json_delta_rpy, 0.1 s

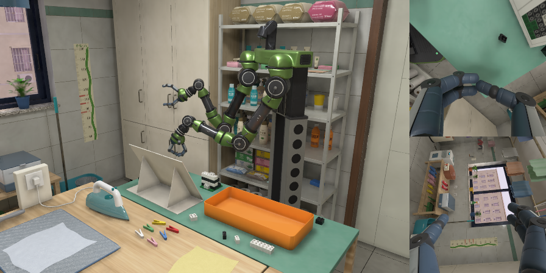R 608 -355 464, 97 -24 0, 0 0 100, 106, tips 0 -63 146, 12 61 147, -12 61 147. L 576 -99 121, 2 -1 -100, 99 -14 2, 0, tips 0 6 127, 12 -7 129, -12 -7 129. Base. Camera 889 1830 840, -23 -93 -29, -97 25 0

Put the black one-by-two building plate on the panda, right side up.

{"left": {"position": {"x": -10.4, "y": 15.5, "z": -0.1}, "rotation": {"roll": -0.1, "pitch": -0.2, "yaw": 3.3}, "index": {"index_x": 0.0, "index_y": 1.3, "index_z": 0.7}, "middle": {"middle_x": 0.0, "middle_y": 1.4, "middle_z": 0.1}}}
